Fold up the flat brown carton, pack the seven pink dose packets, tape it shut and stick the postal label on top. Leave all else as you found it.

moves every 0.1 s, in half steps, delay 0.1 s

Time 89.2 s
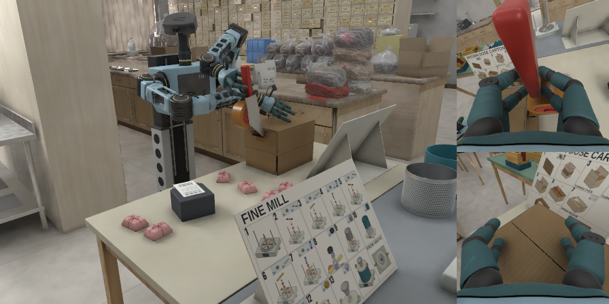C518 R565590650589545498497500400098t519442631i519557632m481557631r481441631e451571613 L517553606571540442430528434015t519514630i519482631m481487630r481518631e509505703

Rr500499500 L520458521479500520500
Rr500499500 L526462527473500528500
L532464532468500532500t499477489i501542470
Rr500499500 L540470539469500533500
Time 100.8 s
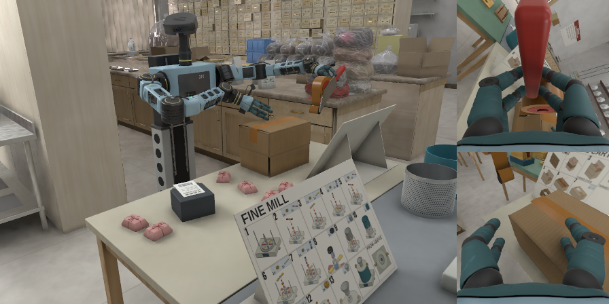C518 R542590662589545496497496400098t519442631i519558632m481557631r481442631e442573608 L630561709534522409459416464015t518515630i519484630m481483630r481515630e542559792

Lm499541471r499463475
L497498499
R500510500t500507500i500494500m500488501r500507500
R496488501513500502500t500512500i500489500m500487500r500512500
R494464500520504502500m500488500r500512500
R488448496532508502500t500511500i500490500m500487501r500512500
R481442487545514502500t500510500i500490500m500489500r500511500
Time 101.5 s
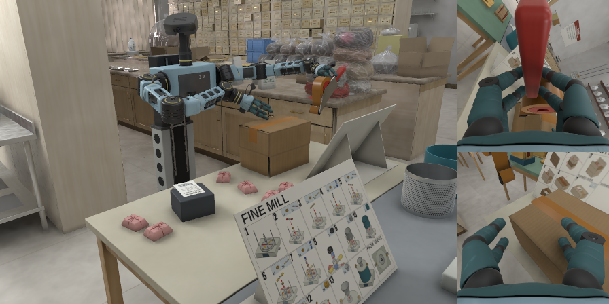C518 R542589662589546497497499400081t519452631i519550632m481549631r481451631e442572607 L630562709534522409460416464015t518515630i519484630m481483630r481515630e542559792

R476456478560520503500t500504500i500491500m500496500r500505500
R475470468571526504500t500504500i500496500m500496500r500505500
R477482461578530506500i500496500m500496500
R478488459580532507500t500508499i500491499m500489499r500511499
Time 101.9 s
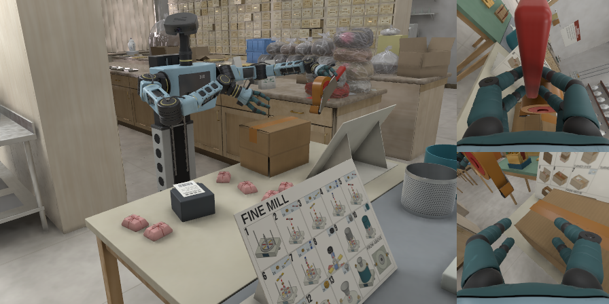C518 R540581659588547502487528405064t519460631i519540632m481541631r481460631e438574606 L630561709534522409459416464015t518515630i519484630m481483630r481515630e542559793

R478490459583534508500t500501500i500498500m500497500r500501500
R478492459583534510500t500508499i500487498m500488498r500513498
R476492459582534513500t500497500i500503500m500503500r500496500 Li499540473m499541471r499463476
R476494459582536513500i500503500
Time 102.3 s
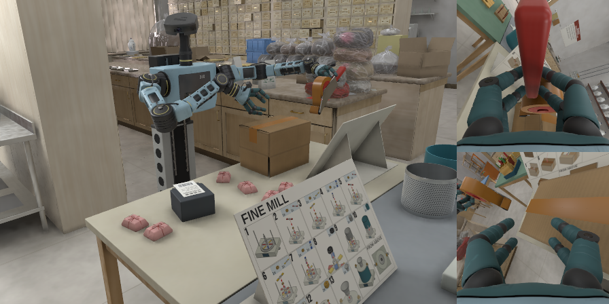C518 R536580653587549509470566431054t519464631i519535631m481535631r481466631e432581605 L630561709534522409460416464015t518515630i519484630m481483630r481515630e542559793

R476496459581536515500
R477498457582536517500
R477498457580536518500r500499500
R478498459580536518500
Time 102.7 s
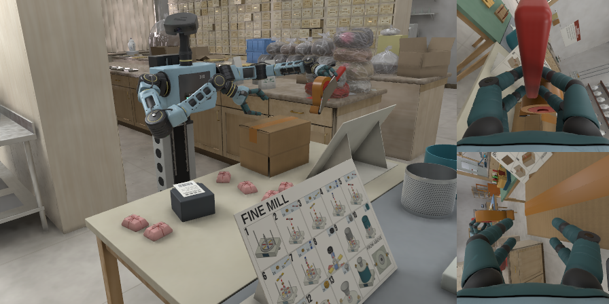C518 R533579646585551515454585474058t519462631i519537631m481537631r481462631e426587606 L630561709534522409459416464015t518515630i519484630m481483630r481515630e542559793

R476500459580536520500
R476502459578536520500 Li499540473m499541471r499463476
R476506459579538522500 Li499540473m499541471r499463476
R476510459578538525500 Lt501473485i499540473m499541470r499463476
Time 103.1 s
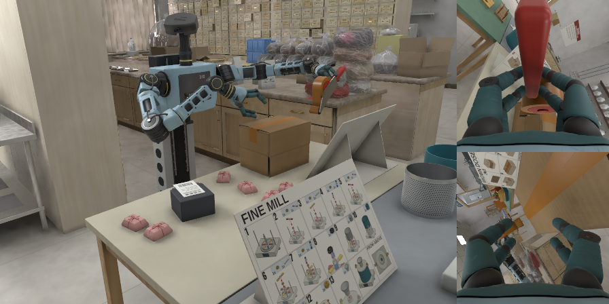C518 R530579640583551521445580523059t519462631i519538631m481538631r481462631e422591607 L630561709534522409459416464015t518515630i519484630m481483630r481515630e542559793

R476514459578538527500 Li499540473m499541470r499463476
R478516459576536527500 Li499540473m499541470r499463476
R477518457577538529500 Li499540473m499541471r499463476
R477520457575538530500 Li499540473m499541470r499463476
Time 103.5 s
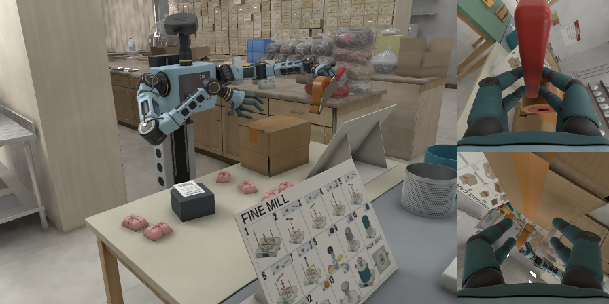C518 R526581633581552527445553565059t519462631i519538631m481538631r481462631e419595608 L630561709534522409459416464015t519515630i519484630m481484630r481515630e542559793

R475520458576538532500 Li499540473m499541470r499463476
R476522459574538532500 Li499540473m499541470r499463476
R476522459575538534500 Li499540473m499541470r499463476
R478524459573536537500 Li499540473m499541470r499463476
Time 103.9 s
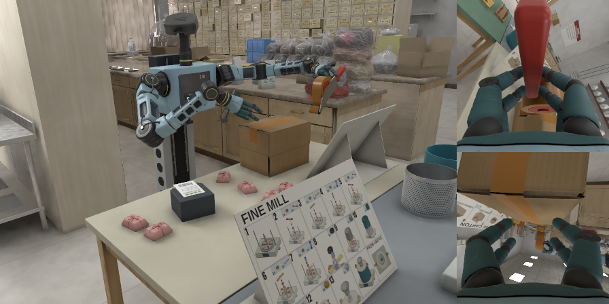C518 R523585627578553533456510589059t519462631i519538631m481538631r481462631e416597610 L630561709534522409459416464015t519515630i519484630m481484630r481515630e542559793

R478530459573536537500 Li499540473m499541470r498463476
R478536459572536539500 L493496498i499540473m499541470r498463476
R476544459572538539500 L487498492i499540473m499541470r498463476
R475548458571538542500 L479498482i499540473m499541470r498463476
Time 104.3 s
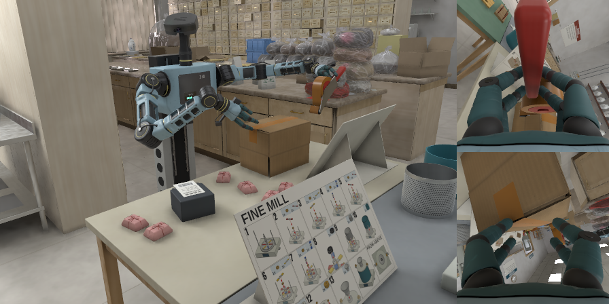C518 R520589620574554539477465591059t519462631i519538631m481538631r481462631e414599611 L630562709534522409460416464015t519515630i519484630m481484630r481515630e542559793

R476554459571536542500 L464502468498502501500i499540473m499541470r498463477
R478556459569536544500 L453502452i499540473m499541470r498463477
R478560459568536545500 L441506442498504501500i499540473m499541470r498463476
R479562463565534544500 L434506435499504503500i499540473m499541470r498463476
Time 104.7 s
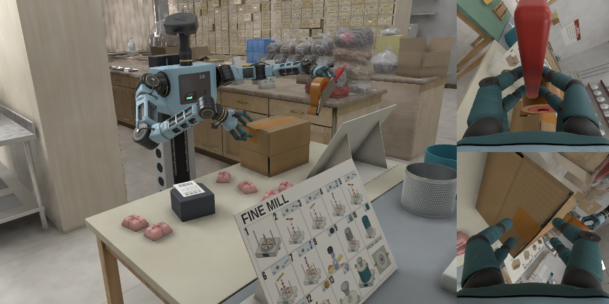C518 R517598614571554546507430571059t519462631i519538631m481538631r481462631e412601612 L626562705534522409459416464015t519515630i519484630m481484630r481515631e541560794

R484562470557530540500 L431508432499504503500i498540473m499541470r498463476
R491558480549526534500 L429508433497504503500i498540473m499541470r498463476
R504548492533518525500 L433508436492504509500i498540473m499541470r498463476
R512536504520512517500 L437506443488504515500i498540473m499541470r498463476
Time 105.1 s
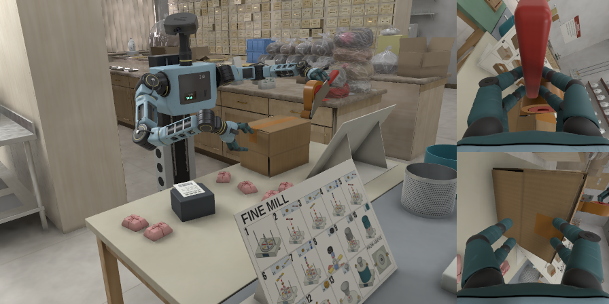C518 R514608608567552552535415540059t519462631i519538631m481538631r481462631e412602612 L616564694532523408459416465015t519515630i519484630m481484630r481515631e540560795

R517524513 L449506454482504521500i498540473m499541470r498463476
R516516516503502503500 L459510465480502523500i498540473m499541470r498463476
L469516477482502521500i498540473m499541469r498463476
L479524486487500517500t500474486i498540473m499541469r498463476
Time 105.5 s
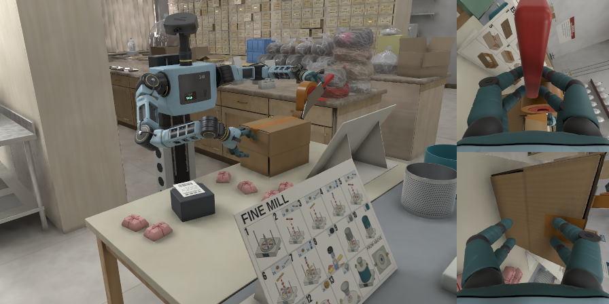C518 R517613609566552554543415530059t519462631i519538631m481538631r481462631e414603614 L607566686529518406466410472015t519515630i519484630m481484630r481515631e540560795

L481538487491502511500t500472485i498538475m499541470r498463476e501514496
Ri500504500 L482548485t500471484i500538474m500539474r500460472
R506506506i500506501m500504501 L484556482
Rm500506501 L484560482
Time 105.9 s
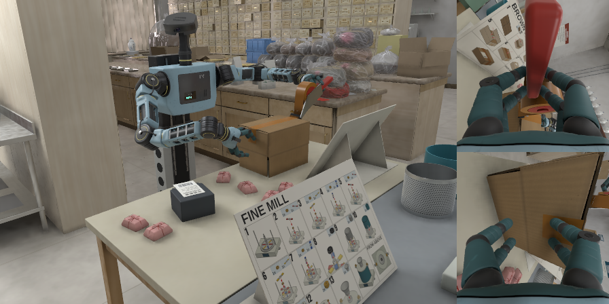C518 R516612609567551554542414530054t519462631i519533630m481534630r481462631e414603614 L607569686529513405472407478015t519517630i519486629m481485629r481516631e540562795

Ri500509502m500508501 L482558478
Ri500511502m500509501 L477552474
Ri500513503m500512502
Ri500515503m500513502
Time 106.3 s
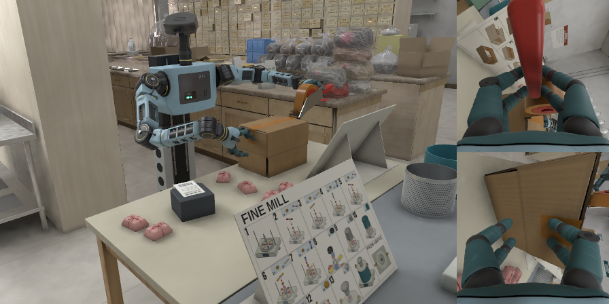C518 R515612609567550555541413529052t519462631i519530629m481531629r481462631e413603614 L608575687530512405474406480015t520515629i519484630m481487629r481518631e540563795

Ri500517503m500515502 L477520474
Ri500519503m500516502
Ri500520503m500518502
Ri500522503m500519502
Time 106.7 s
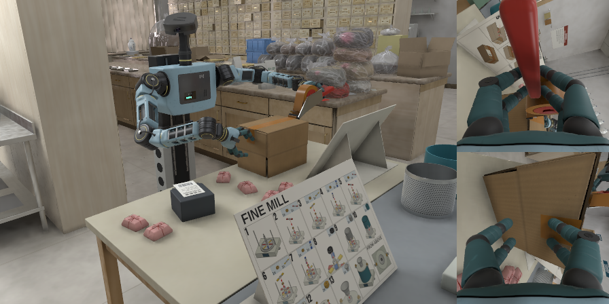C518 R515612608567550555541413529052t519462631i519531629m481532630r481462631e413603614 L608577687530512405474405480015t520514629i519483630m481487629r481518631e540564795

Ri500523503m500520502 L480510477
Ri500524502m500520501 L488502483
Ri500525501m500521500 L497490491509506495500
Ri500525501m500521500 L506480498510504492500
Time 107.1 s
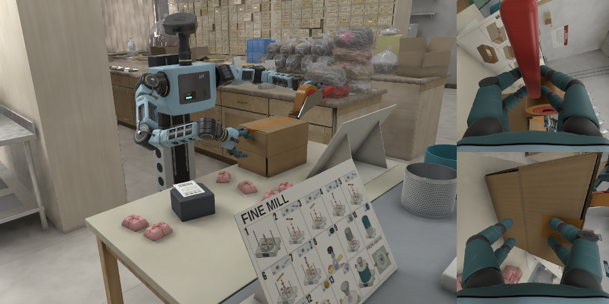C518 R515612608567550555541413529054t519462631i519533631m481534631r481462631e413603614 L608576687529512405474406480015t520514629i519483630m481487629r481518631e540564795

Rm500521499 L511472507515504487500
Ri500523499 L513468513517502482500
L510468511520502479500
Ri500514498m500508498 L508470510522500476500
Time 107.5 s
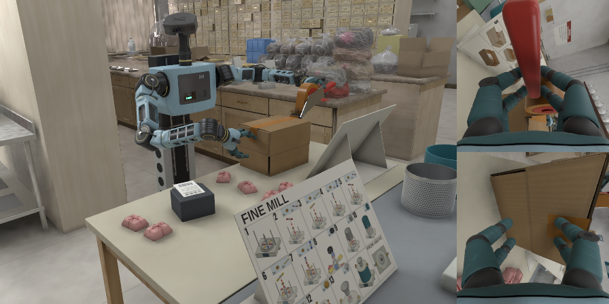C518 R516613609566551555541414529065t519462631i519544633m481547632r481462631e414603614 L610572688528516405469408475015t520514629i519484630m481486629r481518631e540562794

Ri500507499m500496500 L506476504517500482500
Ri500499500m500487500 L503486503513500487500
Ri500491500m500485500 Lr500461473
Ri500485500 L497492503501500497500
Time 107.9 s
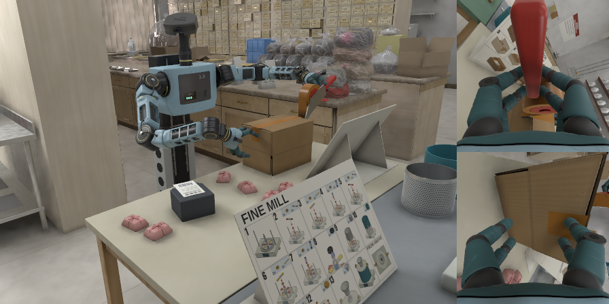C518 R518613610566552554542414530077t519462631i519556631m481550631r481462631e415603614 L612569689530522407460415466015t519515629i519484630m481485630r481516631e541561794

Ri500485500m500493500
Rm500497500
R498500501
R503496508499498496500i500497500
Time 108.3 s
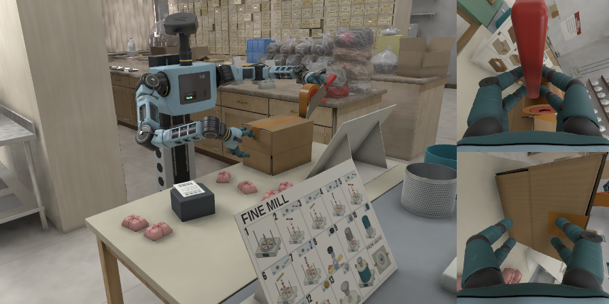C518 R518613610566552554542415531062t519462631i519541631m481539631r481462631e414603614 L612568690531523408458416465015t519515629i519484630m481485630r481516631e540561794

R509494514500498494500 L494496500
R510492518500496494500 L492496501
R509494516500496494500 L489494499
R506494511 L486492496
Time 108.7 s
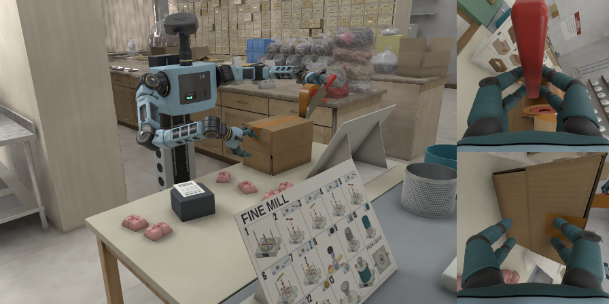C518 R519613612567551555540414531060t519462631i519539631m481539631r481462631e415603614 L612568689531523408458416465015t519515629i519484630m481485630r481516631e540561794

L483490493
L482490491496502506500
L483494493490502509500
L485500494488502515500
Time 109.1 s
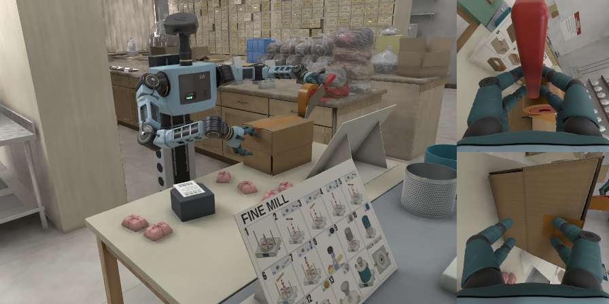C518 R520612613567550555538413532059t519462631i519538631m481538631r481462631e416603615 L610568689531523408458416465015t519515629i519484630m481485630r481516631e540561795

L488508496486500515500
L489514497488500515500
L491518497i500538474r499462474
L492518496492500509500
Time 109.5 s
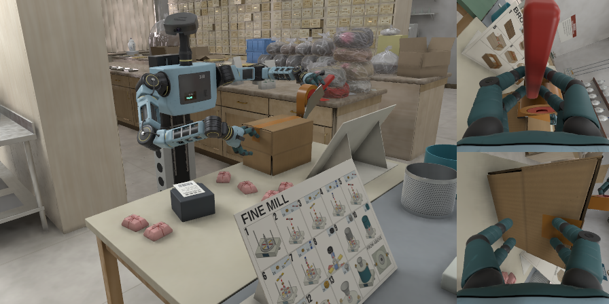C518 R520612613567550555538413532058t519462631i519537631m481537631r481462631e416603615 L609569688529520406463412470015t519516630i519485630m481484630r481515631e540561795

L492516496i499537476m499540473r499463475
Ri500502499
Ri500502500
Rm500502501
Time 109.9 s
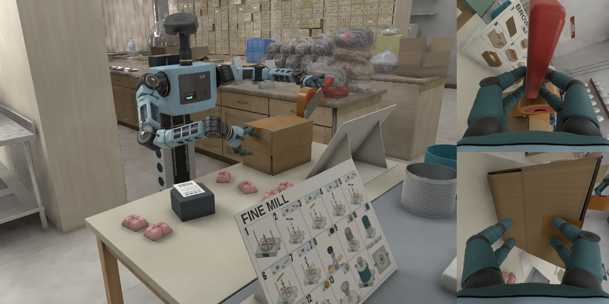C518 R520612613567549556538413532058t519462631i519537631m481537631r481462631e416603615 L609572688528519406465411472015t518517630i519485630m481483630r481514631e540562795

Ri500503500
hold
Ri500503500
L493504498
Rm500503500 L494514500
L499524503i499537476m499541472r499464475
